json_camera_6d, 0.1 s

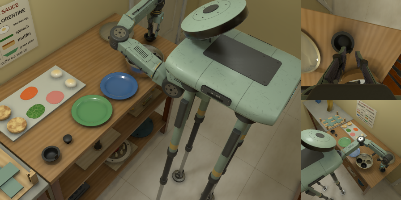R 18 -405 1884, -9 65 75, 90 38 -22, 26. Base. Camera 1226, 9 -65 -75
{"arm": {"position": [0.018, -0.405, 1.884], "rotation": [0.425, -0.656, 0.623, 0.901, 0.376, -0.219], "gripper": 0.026}, "base": [0.000, 0.000, 0.000]}

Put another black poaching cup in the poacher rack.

{"arm": {"position": [0.018, -0.405, 1.884], "rotation": [0.670, -0.518, 0.532, 0.737, 0.551, -0.392], "gripper": 0.026}, "base": [0.000, 0.000, 0.000]}
